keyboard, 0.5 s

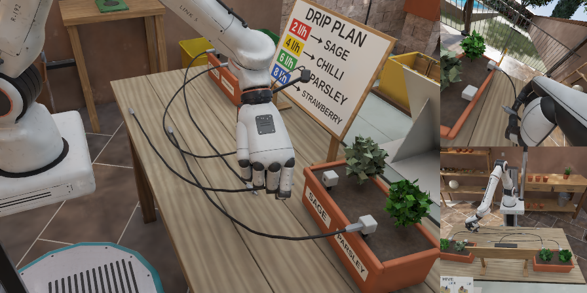R 119 554 593, 8 100 1, 12 1 -99, 0, tips 24 51 154, 26 80 156, 9 64 89, -14 61 79, -31 59 72. Base. Camera 683, 0 59 81, 100 0 0

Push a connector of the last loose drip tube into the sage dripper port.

> d35 f7 w2 q8 x1
